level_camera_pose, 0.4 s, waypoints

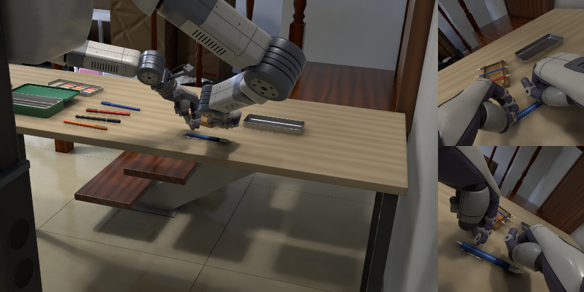R 19 579 1445, -3 94 34, 36 -31 88, 0, tips 42 82 86, 20 43 64, 5 40 64, -10 38 59, -21 38 54. L -53 565 1466, 27 96 -13, -44 0 -90, 0, tips 16 -44 122, 23 -53 124, 6 -53 123, -10 -41 64, -21 -39 57. Base. Camera 603, 1 39 92, 100 -4 0
R505645611497594534536469588000t500500500i500500500m500500500r500500500l500500500 L487641616527596487456500410000t500500500i500500500m500500500r500500500l500500500 B500500500

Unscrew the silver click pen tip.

Rt500501499i501499500 L487643616527596487456500410003t499506502i501497501m500496502r500500501l500500502 B500501500
